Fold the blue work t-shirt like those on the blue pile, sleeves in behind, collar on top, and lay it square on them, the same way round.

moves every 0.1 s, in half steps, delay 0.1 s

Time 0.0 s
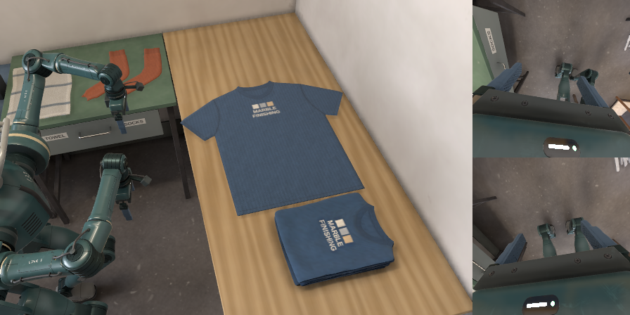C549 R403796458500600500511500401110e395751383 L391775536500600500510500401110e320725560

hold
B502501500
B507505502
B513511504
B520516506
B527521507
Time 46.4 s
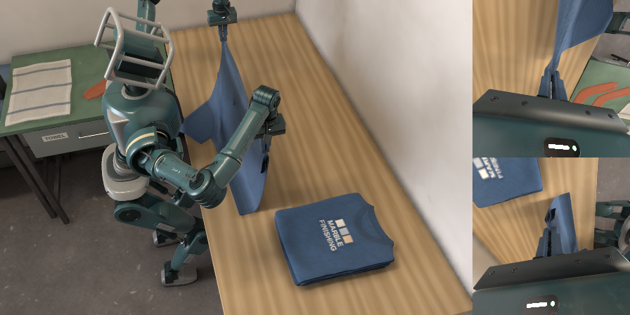C549 R518748474500600500403500477003e477722418 L483750626500600499403500478005e411706645

Re502524513 L500500500e501528487
Re500520511 Le502524489
Re500514508 Le503518491
Re497508506 Le501514493
R500502500e495504506 L500502500e501512496
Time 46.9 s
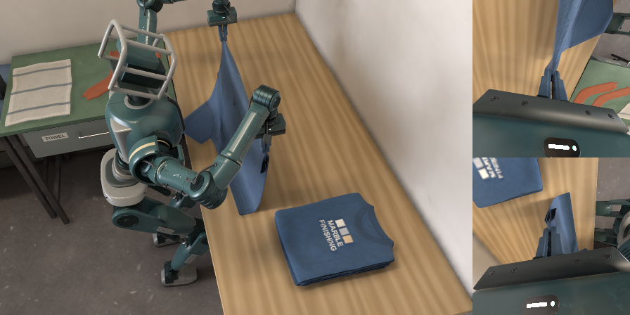C549 R518748474500600500403500477003e477727421 L483750626500600500403500478005e411712642

Re493502504 Le501512496
L500502500
hold
Re497502500 Le499504499
hold
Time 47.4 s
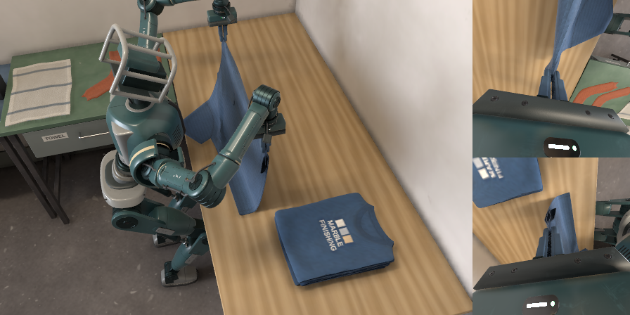C549 R518748474500600500403500477003e476728422 L483750626500600500403500478005e412714641

hold
hold
hold
hold
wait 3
R511508502e499496501 L509508503501500499500
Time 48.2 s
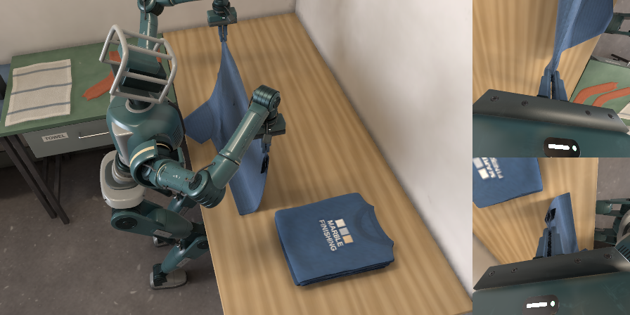C549 R518748474500600500403500477003e476728422 L483750626500600500403500478005e412715640

R521518504501500499500e499492504 L520516505
R530522506e502494507 L527524506501500496500
R533524506500500497500 L530524506501500493500
R537526507501500496500 L533526506501500493500
R540530507501500496500 L536528509501500493500
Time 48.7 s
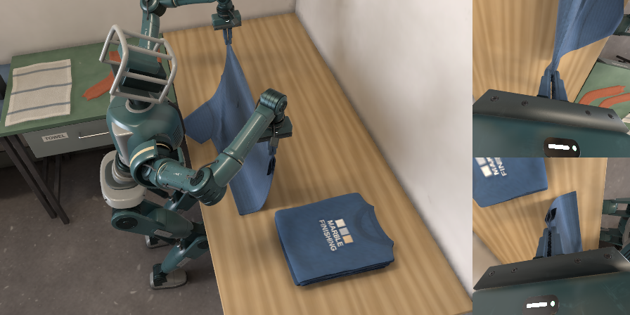C549 R524753476502600500403502477003e477727424 L488755627504600501403504478005e414716641

R543532507501500496500 L537530507501500493500
R546534510500500494500 L540534507501500493500
R547536511501500493500 L543536510503500491500
R546538510501500493500 L544538509501500490500
R547540509501500493500 L546540510501500490500
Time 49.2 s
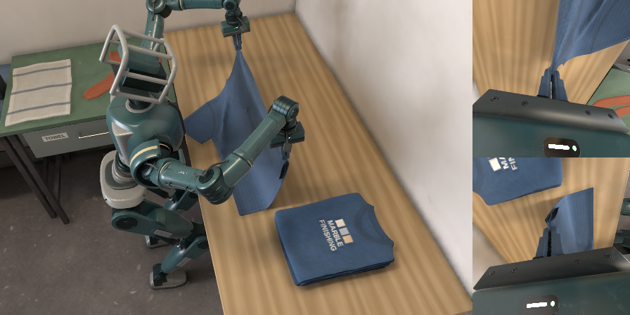C549 R536762479506600502403506477003e482730426 L499764629510599502403510478005e419718641

R548542510 L546542510501500490500
R548546510500500494500e519508515 L546544510504500490500
R548548510501500493500 L546546510502500489500
R547548509503500491500 L546548510502500489500
R547552509501500493500 L546552510502500489500
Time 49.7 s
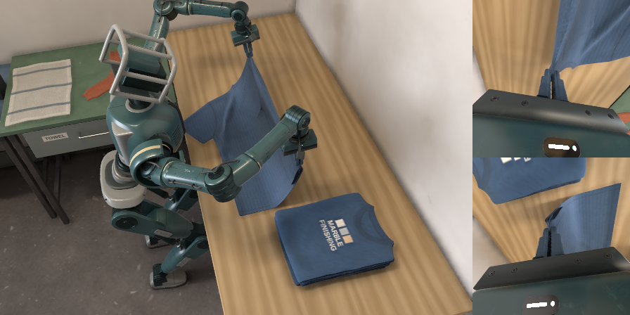C549 R550775482512599503403512478003e488734431 L512777632519598504404520478005e427722642

R547552511501500493500 L546552510502500489500
R546552510501500493500 L546552510502500489500
R544552509503500491500 L546550510502500489500
R544552509503500491500 L544550509504500487500
R544550509503500491500 L541550509502500486500
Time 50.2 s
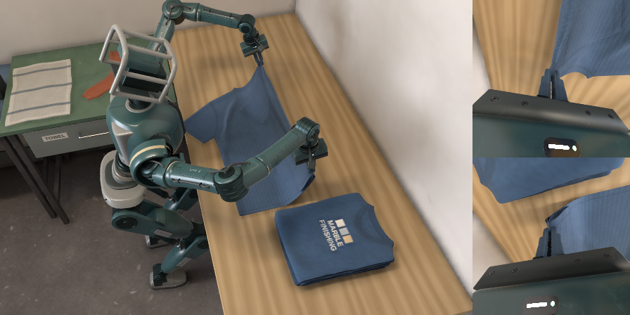C549 R561788484517598505404518478003e493738434 L523789635528596506407529479005e433725642

R541548509500500492500 L541550509501500487500
R538546509500500492500 L540546510502500489500
R538546509501500493500 L538544509502500489500
R536542506503500494500 L534542507502500489500
R533540506501500493500 L533542506503500491500
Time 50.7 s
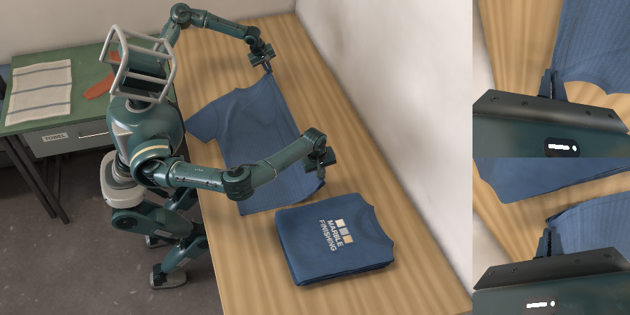C549 R571801487523597506405524478003e498744439 L533802637538592508410539479004e440731642

R530538506501500493500 L531538508503500491500
R528536505 L528534505503500491500
R524532506501500496500 L524530506501500493500
R520526505 L520526505501500493500
R511516502500500497500 L511516502
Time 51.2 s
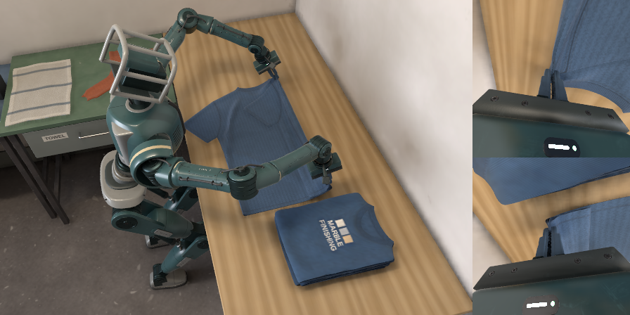C549 R579811489527596507406528478003e501751444 L541812639544589510413545480004e446736641

hold
hold
hold
hold
hold
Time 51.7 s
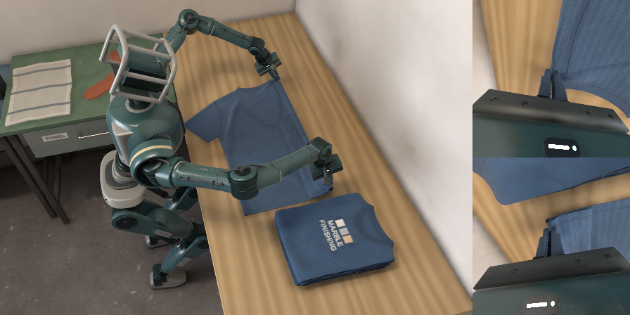C549 R580811489528596507407528478003e502751444 L541813639545589510413546481004e447737641

L501500501
hold
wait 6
R506504500500500497500 L504506501501498496500
R510510501501500496500 L509512503501498493500
R513516501501500496500 L513518504501498493500
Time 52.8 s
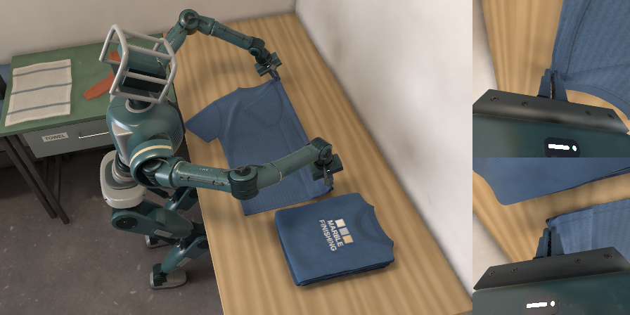C549 R580812489529596507407529478003e502751444 L542813639546588511414548480004e447737641

R514520502 L516520504501498493500
R517522502500500497500 L517522505
R519524504 L517524505501500496500
R519524504500500497500 L517524502
R516524504 L516524504
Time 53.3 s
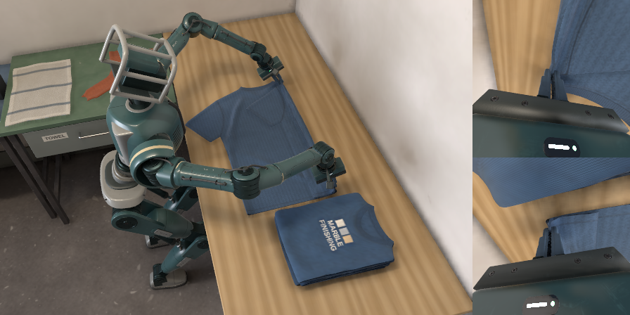C549 R584817490531595507407531479003e503755447 L546819640550586512417552480004e450740640

R514518502 L514518502
R510514504 L511514502
R506508500
L501504501
hold
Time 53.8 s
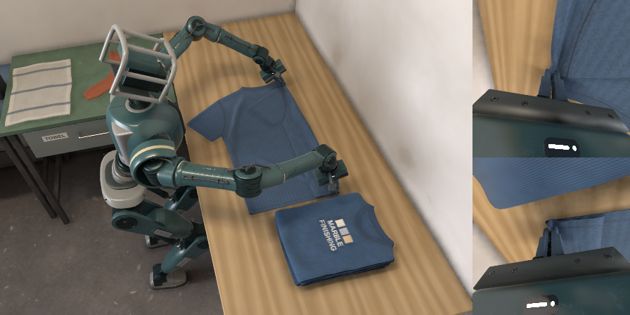C549 R587821491531595507408532479003e505758450 L548823641550586512417552480004e453743639

R500500500
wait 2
R500502500499500501535 L500500500499502501534
hold
R501502501
R503498503 L500500500501500501500
